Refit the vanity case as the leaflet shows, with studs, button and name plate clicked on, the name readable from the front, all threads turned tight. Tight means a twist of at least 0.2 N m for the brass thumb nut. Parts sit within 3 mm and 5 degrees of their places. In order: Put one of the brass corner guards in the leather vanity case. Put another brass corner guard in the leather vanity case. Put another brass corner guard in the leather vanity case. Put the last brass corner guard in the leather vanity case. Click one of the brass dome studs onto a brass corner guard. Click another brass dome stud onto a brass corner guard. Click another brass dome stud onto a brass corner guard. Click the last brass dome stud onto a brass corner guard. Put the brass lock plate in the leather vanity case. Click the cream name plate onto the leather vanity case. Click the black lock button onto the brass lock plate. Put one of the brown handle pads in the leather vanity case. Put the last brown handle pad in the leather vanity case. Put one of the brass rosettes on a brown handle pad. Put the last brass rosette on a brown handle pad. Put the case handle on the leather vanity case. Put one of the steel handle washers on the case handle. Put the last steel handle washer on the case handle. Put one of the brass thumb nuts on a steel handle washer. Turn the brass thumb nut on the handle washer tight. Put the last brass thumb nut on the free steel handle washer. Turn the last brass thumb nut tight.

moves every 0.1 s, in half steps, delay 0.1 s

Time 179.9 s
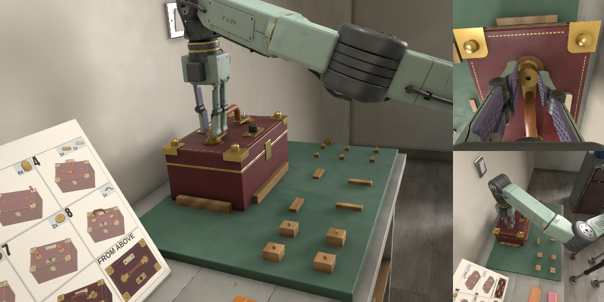C520 R487561460500600500425500566024e545526396

R500500500500614500500
R500500500500606500500
R498500501500570500500
R498500501500522500510
R498500501501460502507
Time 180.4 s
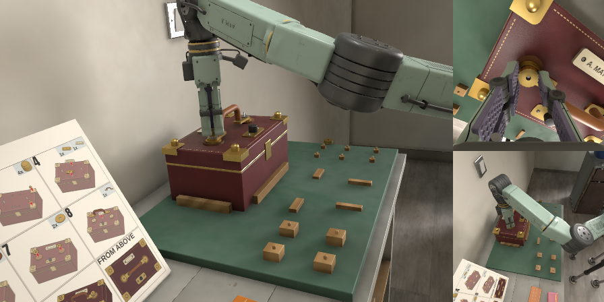C520 R487561460500600500496500600024e544528396

R498500501500414500500
R500500500500390500500
R500500500500382500500
R499500498500378500500
R499500498500384500500
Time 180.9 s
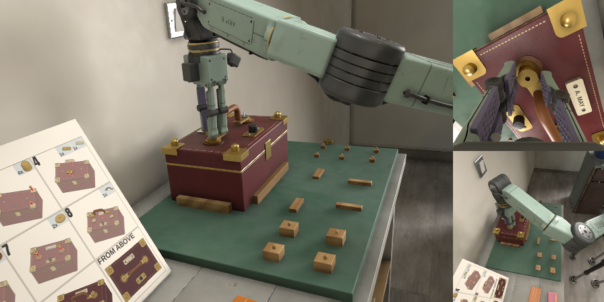C520 R487561460500600500424500565031e545525396

R500500500500396500500
R502500499500412500486
R500500500500442500500
R500500500
R500500500500532500500
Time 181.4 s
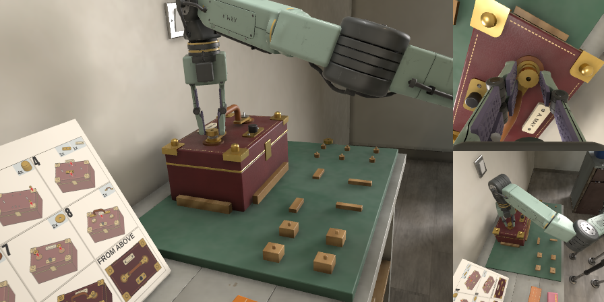C520 R487561460500600500400500497025e546522396

R500500500500582500500
R500500500500608500500
R500500500500612500500
R500500500500614500490
R500500500500612500500
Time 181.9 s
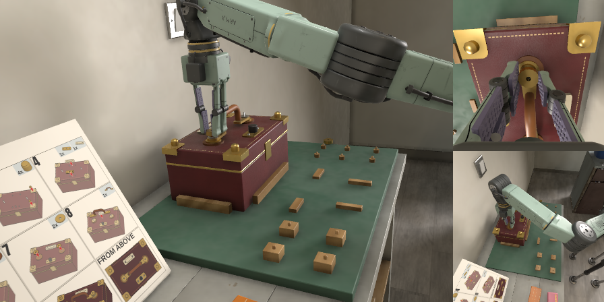C520 R487561460500600500426500567024e545526396

R501500502500612500500
R501500502500604500500
R501500502500570500500
R500500500500520500510
R500500500500462500507
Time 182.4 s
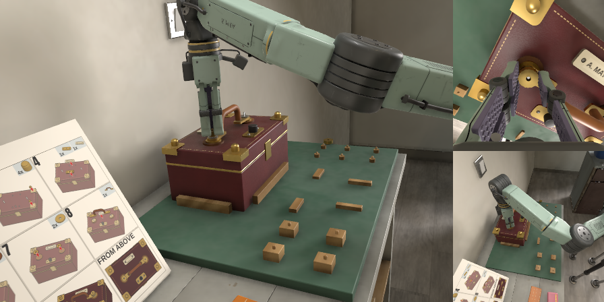C520 R487561460500600500496500600024e544528396

R500500500500414500500
R500500500500388500500
R500500500502382499500
R499500498502382499500
R499500498500380500500
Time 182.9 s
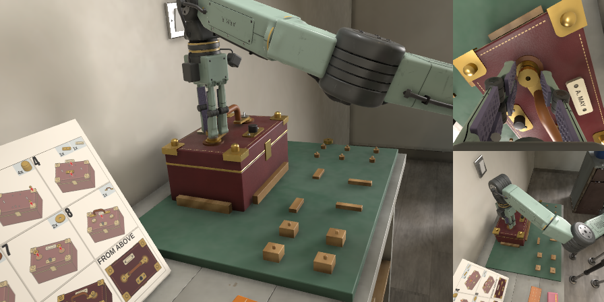C520 R487561460500600500425500567031e545525396

R500500500500392500500
R500500500500414500486
R499500498500442500500
hold
R500500500500532500500
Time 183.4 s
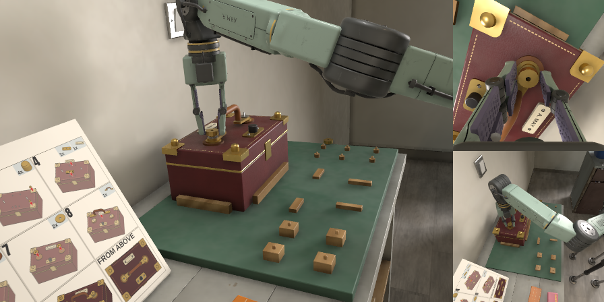C520 R487561460500600500400500497025e546523396

R500500500500582500500
R501500502500610500500
R501500502500614500500
R501500502500614500490
R501500502500612500500
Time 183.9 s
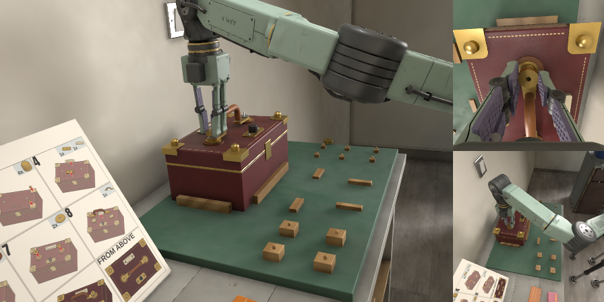C520 R487561460500600500426500567024e545526396

R501500502500612500500
R501500502500606500500
R501500502500570500500
R501500502500530500500
hold
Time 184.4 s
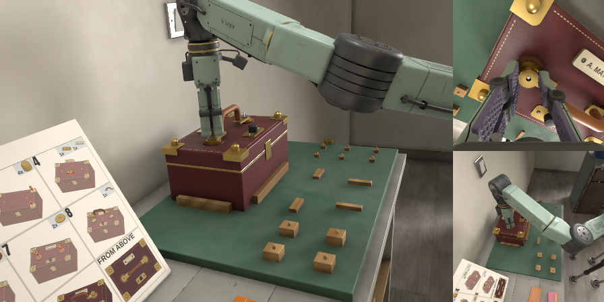C520 R487561460500600500496500600024e544528396

hold
R500500500500454500510
R500500500500408500507
R500500500500384500500
R500500500500382500500
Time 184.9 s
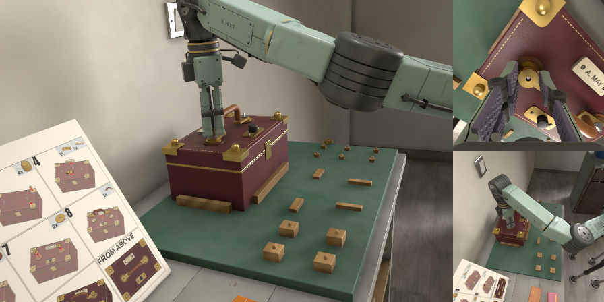C520 R487561460500600500458500591031e545527396

R500500500500380500500
R500500500500382500500
R499500498501394502500
R499500498501412502486
R499500498500442500500
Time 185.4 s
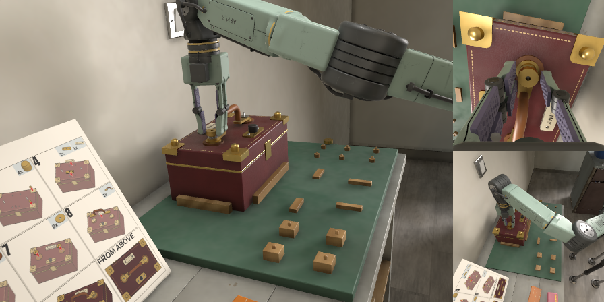C520 R487561460500600500401500515031e546523396

hold
R500500500502532499500
R501500502500582500500
R501500502500610500500
R501500502500612500491
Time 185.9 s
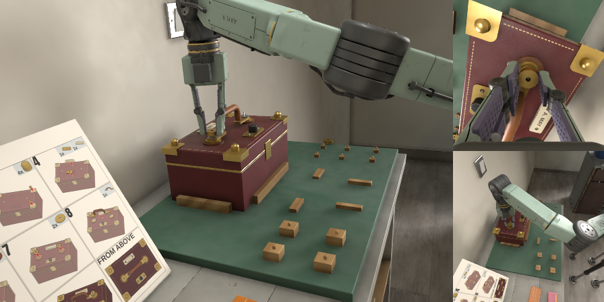C520 R487561460500600500405500532024e546524396

R501500502500614500500
R501500502500614500500
R501500502500612500500
R501500502500604500500
R503500501500570500500
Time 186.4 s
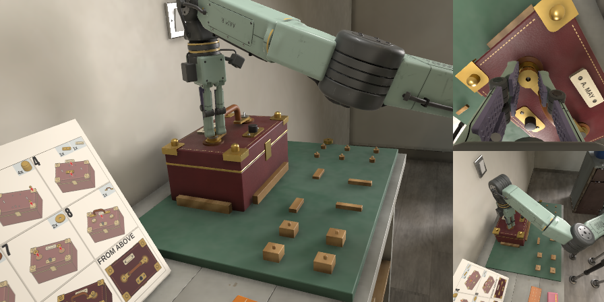C520 R487561460500600500476500597024e544528396

R502500499500520500510
R500500500500460500507
R500500500500414500500
R500500500500388500500
R500500500502384499500
